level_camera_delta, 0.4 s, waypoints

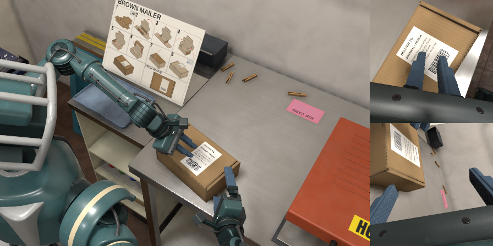R 100 884 553, -4 18 98, 20 -96 19, 110. L 13 898 692, 62 78 2, -40 34 -85, 19. Base. Camera 1041, 0 75 66, 100 0 0

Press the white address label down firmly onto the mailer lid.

R500500500500500500500 L435460530500500501558 B500500500
